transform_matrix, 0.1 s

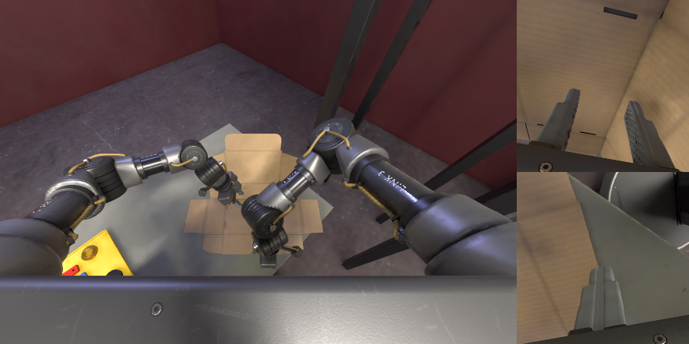R 257 -29 59, 1 0 -100, -100 2 -1, 0. L 459 73 70, -1 -37 -93, 100 -2 0, 45. Base. Head 0 56. Camera 121 -1 764, 56 0 -83, 0 -100 0
right matrix: -0.016 -1.000 0.005 0.257 -1.000 0.016 -0.005 -0.029 0.005 -0.005 -1.000 0.059; gripper: 0.000
left matrix: 0.015 1.000 -0.005 0.459 0.927 -0.016 -0.374 0.073 -0.374 0.001 -0.927 0.070; gripper: 0.045
base: 0.000 0.000 0.000
head: 0.000 0.977

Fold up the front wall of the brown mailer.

right matrix: -0.016 -1.000 0.005 0.256 -1.000 0.016 -0.005 -0.028 0.005 -0.005 -1.000 0.054
left matrix: 0.015 1.000 -0.005 0.458 0.927 -0.016 -0.375 0.074 -0.375 0.001 -0.927 0.065
